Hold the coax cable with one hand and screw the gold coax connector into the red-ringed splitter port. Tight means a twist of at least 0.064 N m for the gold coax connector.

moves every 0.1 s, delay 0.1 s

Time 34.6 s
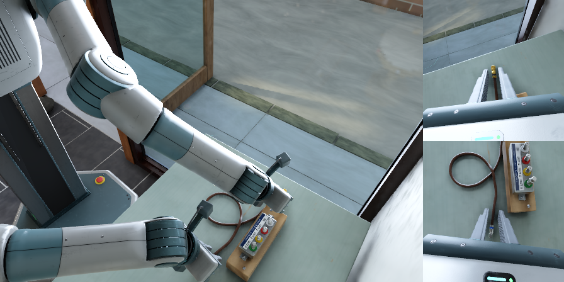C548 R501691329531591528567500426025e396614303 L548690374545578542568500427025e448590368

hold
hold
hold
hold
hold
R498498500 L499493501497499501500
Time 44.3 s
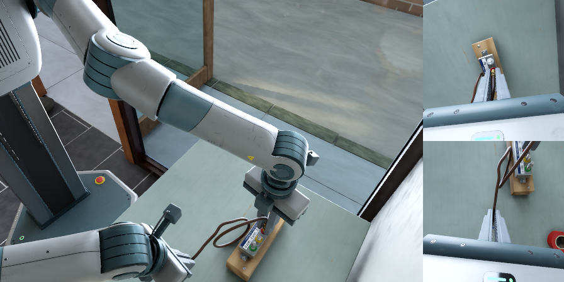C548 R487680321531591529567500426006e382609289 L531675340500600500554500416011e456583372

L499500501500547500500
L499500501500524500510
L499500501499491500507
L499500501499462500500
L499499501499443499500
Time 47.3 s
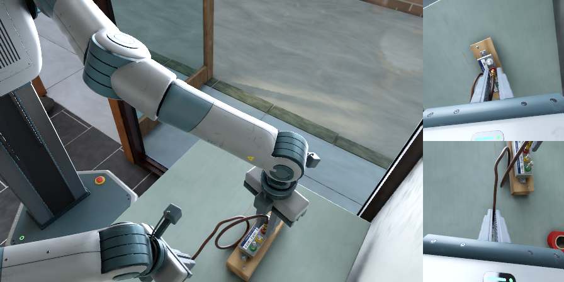C548 R487680321531591529567500426006e382609289 L532675340500600500579500439018e456583372

L499499502500432500500
L498499501500435500500
L499499501500453500500
L499498501500473500481
L499498501500490500500
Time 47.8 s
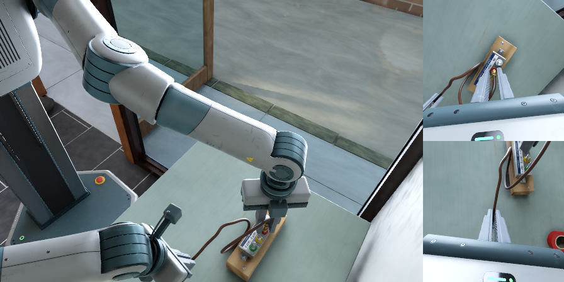C548 R487680321531591529567500426006e382609289 L531676340500600500599500514019e455585371

L499498501500502500500
L498499501500523500500e508501504
L498499501500543501500
L498499501500558501500
L499499501500565501500
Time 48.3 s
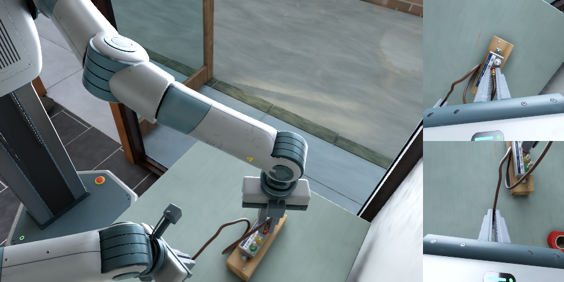C548 R487680321531591529567500426006e382609289 L532676340500600500597500477011e455584372

L499499501500566500500
L499498501500567500500
L499498501500567500500
Re502501503 L499498501500564500500e507498505
L499498501499547500500
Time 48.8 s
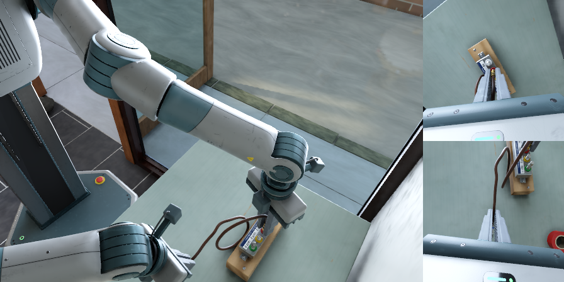C548 R487680321531591529567500426006e382609289 L531676340500600501537501407011e456583372

L499498501499527500500
hold
hold
hold
hold
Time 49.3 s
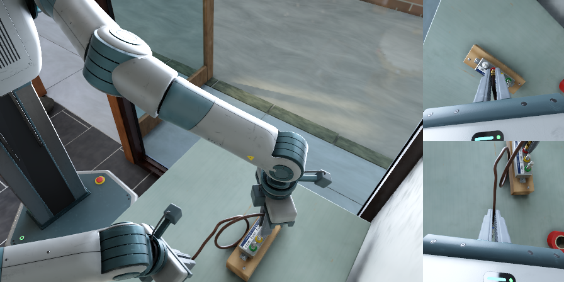C548 R487680321531591529567500426006e382609289 L531676340500600500514501401011e456581372

L499498501500499500510
L499498501500494500507
L499499501500476500500
L499500501500456500500
L499500501500442500500
L499499501500436499500
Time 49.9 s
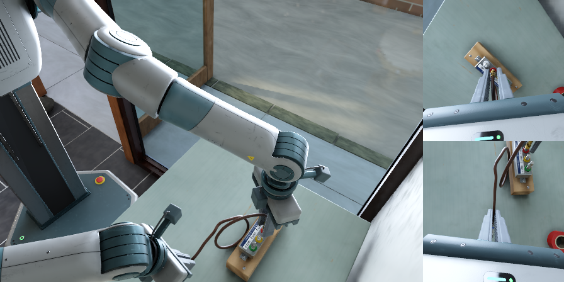C548 R487680321531591529567500426006e382609289 L531675340500600501544501410018e456583372

L499498502500434499500
L498499502500433500500
L498499501499433500500
L499499501500436500500
L499499501500453500500
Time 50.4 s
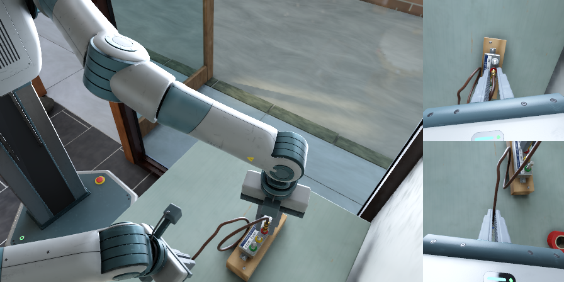C548 R487680321531591529567500426006e382609289 L531675340500600500599500484019e455584372

L499498501500473500481
L499498501500490500500
L498498501500502500500
L498498501500523500500e508501504
L498498501500544501500
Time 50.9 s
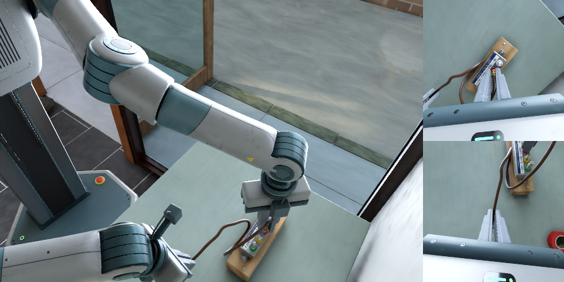C548 R487681321531591529567500426006e382609289 L532676340500600500599500513011e455585371

L498498501500558501500
L499498501500565501500
L499498501500566500500
L499498501500567500500
Re504501503 L499498501499567500500e507497505
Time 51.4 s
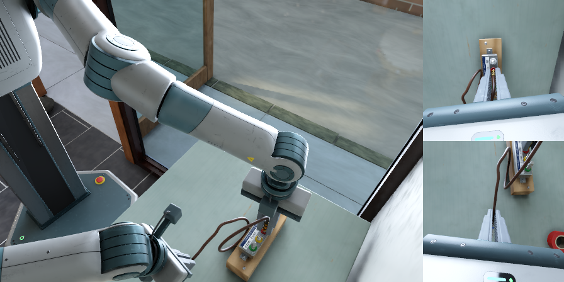C548 R487680321531591529567500426006e382609289 L532676340500600501576501435011e456583372

L499498501499564500500
L499498501499547500500
L499498501500527500510
L499498501500510500507
L499499501500497500500
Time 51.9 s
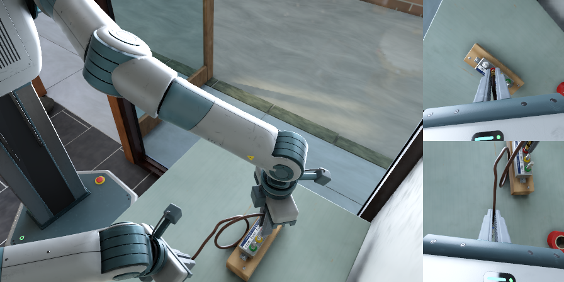C548 R487680321531591529567500426006e382609289 L532675340500600500516500401021e456581372

L499499501500477500500
L499499502500456500500
L499499502500442500500
L498499501500436500500
L498499501500434500500
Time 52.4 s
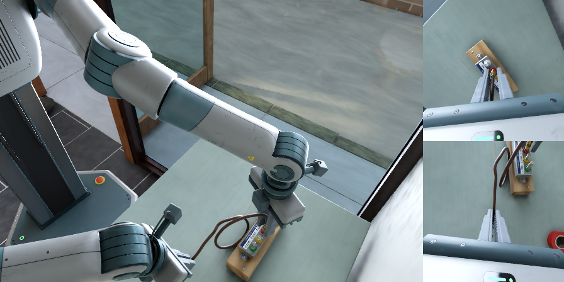C548 R487680321531591529567500426006e382609289 L532675340500600500560501420018e456583372

L498499501500433500500
L499499501500433500500
L499499501500436499500
L499499501500453500500
L499499501500473500481
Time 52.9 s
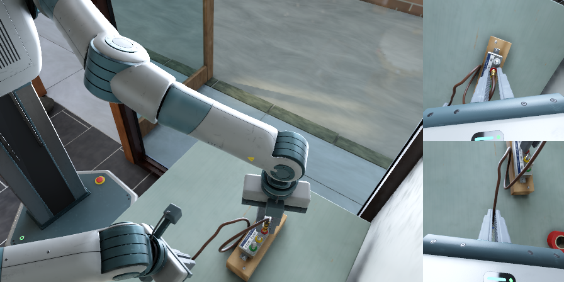C548 R487680321531591529567500426006e382609289 L531676340500600500600500502019e455585371

L499499501500490500500e506500505
L498499501500502500500
L498499501500523500500
L498499501500544501500
L498499501500559501500
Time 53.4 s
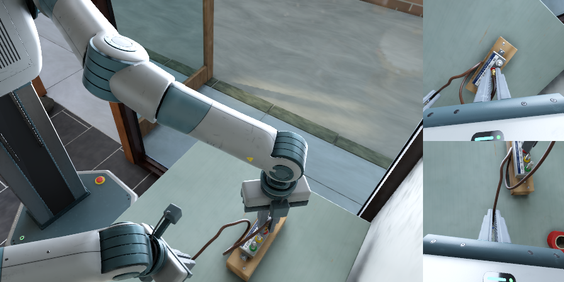C548 R487680321531591529567500426006e382609289 L532675340500600500600500503011e455584372

L499499501500564501500
L499499501500566500500
L499499501500566500500
L499499501500567500500
L499499501500564500500
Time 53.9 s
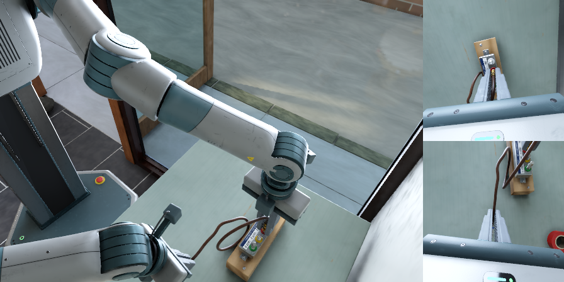C548 R487680321531591529567500426006e382609289 L531676340500600501562501422011e456583372

L499498501499547500500
L499498501499527500510
L499498501499510500507
L499499501500498500500
L499499501500477500500
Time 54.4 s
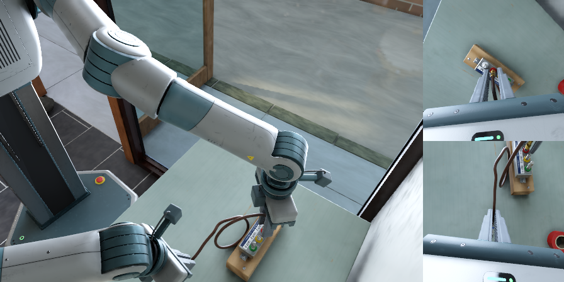C548 R487681321531591529567500426006e382609289 L532675340500600500515500401018e456582372

L499499502500456500500
L499499502500442500500
L499499502500436500500e505505504
L499499501500434500500
L499499501500433500500
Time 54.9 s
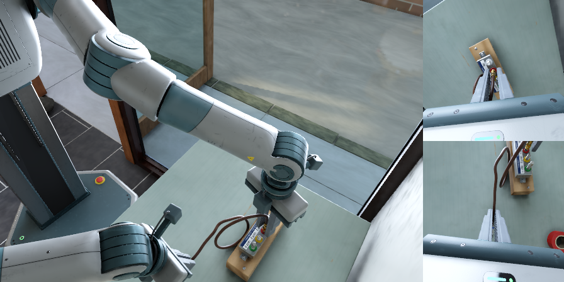C548 R487680321531591529567500426006e382609289 L531675340500600500574500433018e456583372

L499499501500433500500
L498499501500436500500
L498499501500453500500
L499499501500473500481
L499499501500490500500
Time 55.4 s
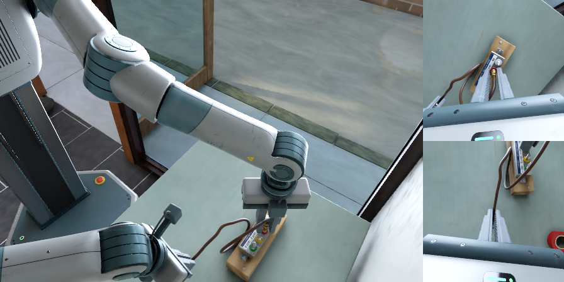C548 R487680321531591529567500426006e382609289 L531676340500600500599500512019e455584372

L500498502500502500500
L498499501500523500500
L498499501500544500500
L498499501500558500500
L499499501500564500500
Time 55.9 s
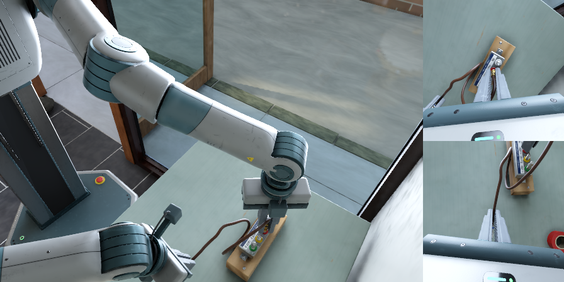C548 R487680321531591529567500426006e382609289 L532675340500600500599500486011e455584372

L499499501500566500500
L499499501500567500500e508498505
L499498501500567500500
L499498501500564500500
L499498501500547500500
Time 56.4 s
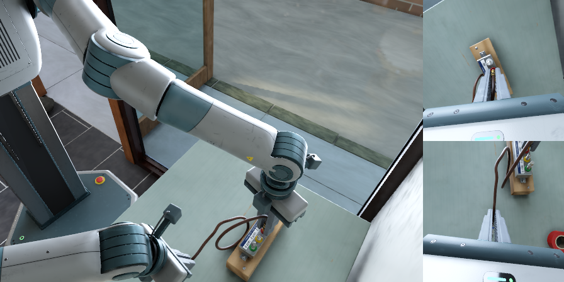C548 R487680321531591529567500426006e382609289 L531676340500600500546500411011e456582372

L499498501500527500500
hold
hold
hold
hold
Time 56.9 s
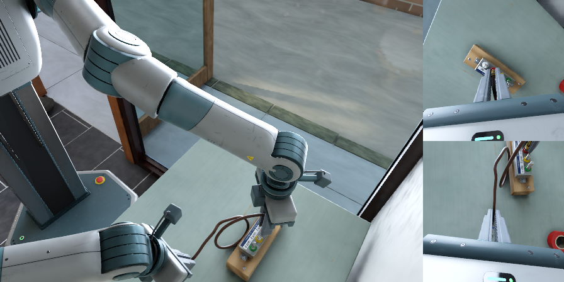C548 R487680321531591529567500426006e382609289 L531676340500600501515501401011e456581372

L499498501499499500510
L499498501499494500507
L499499501500476500500
L499500501500456500500
L499500501500442500500
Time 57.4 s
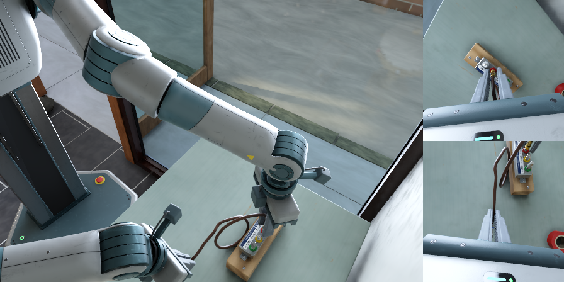C548 R487680321531591529567500426006e382609289 L531675340500600500536500407018e456582372

L499499501500436500500
L499498502500434500500
L499499501500433500500
L498499501500433500500
L498499501500437500500
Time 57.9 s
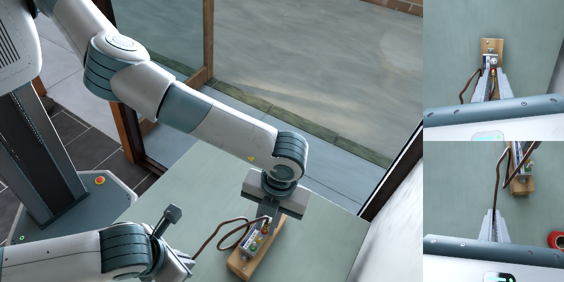C548 R487680321531591529567500426006e382609289 L532676340500600500597500475019e455584372

L499498501500454500500
L500498502500473500481
L499498501500490500500
L499499502500502500500
L498499501500523500500e507501504
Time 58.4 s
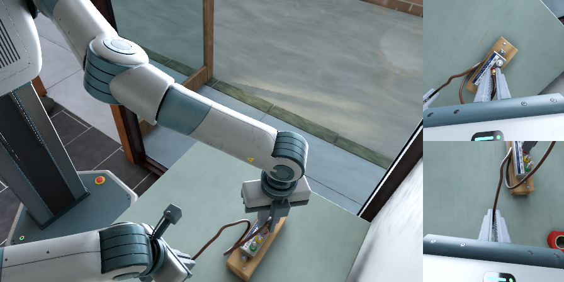C548 R487681321531591529567500426006e382609289 L532675340500600500599500515011e455585371

L498499501500543500500
L498499501500558501500
L499499501500564501500
L499498501500566501500
L499498501500567500500
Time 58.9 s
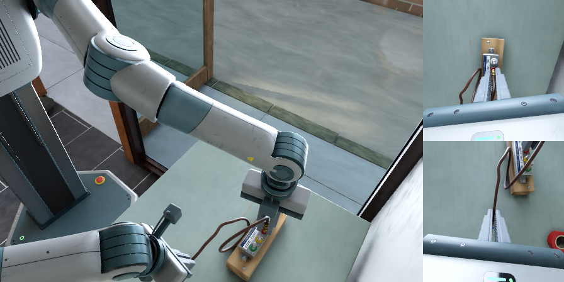C548 R487680321531591529567500426006e382609289 L531676340500600500582501443011e456584372

L499498501500567500500e505497505
L499498501499564500500
L499498501499547500500
L499498501499527500510
L499498501500510500507
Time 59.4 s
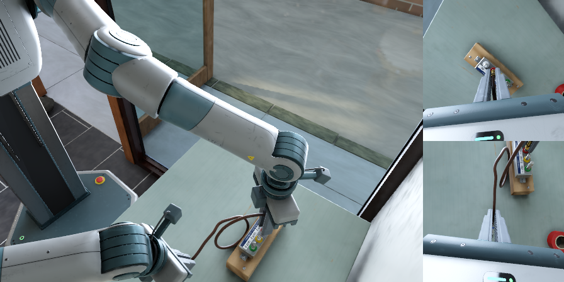C548 R487680321531591529567500426006e382609289 L532675340500600500517500402021e456581372

L499499501500498500500
L499500502500477500500
L499499502500456500500
L499499501500441500500
L499499501500436500500
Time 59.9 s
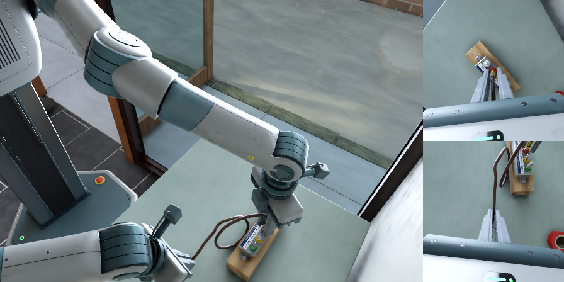C548 R487680321531591529567500426006e382609289 L532675340500600500552501415018e456582372

L498499501500434499500
L498499501500433500500
L498499501500433500500
L499499501500437500500
L499499501500454500500
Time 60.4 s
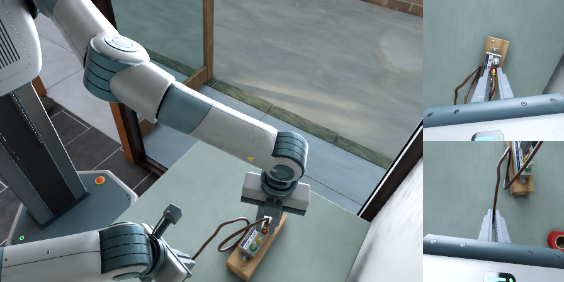C548 R487680321531591529567500426006e382609289 L531676340500600500600500494019e455585372

L499498501500473500481
L499498502500489500500
L499499502500502500500
L498499502500523500500e507501504
L498499501500544500500
